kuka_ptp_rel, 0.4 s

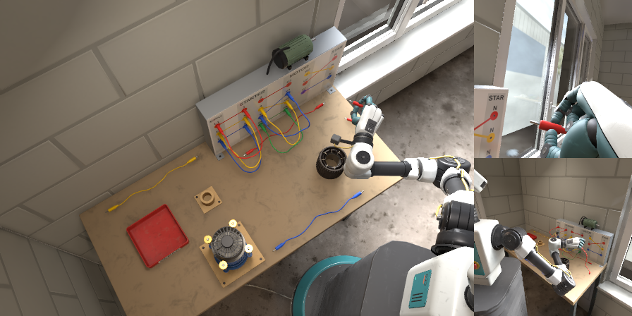R joints -15 47 118 -47 -104 114, 317 -558 267, 36 -77 -52, -32 -63 71, 1, tips 18 34 106, 19 56 108, 7 45 63, -10 43 56, -22 42 51. Torso joints 422. Base. Camera 414 201 1418, 18 -35 -92, -94 -35 -5

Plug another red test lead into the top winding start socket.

PTP_REL {A1 12.42, A2 -4.27, A3 6.17, A4 8.90, A5 6.01, A6 5.28}
GRIP(0.0)
SET_thumb({thumb_x 0.1, thumb_y 5.0, thumb_z -2.2})
SET_index({index_x 0.7, index_y -6.0, index_z -3.1})
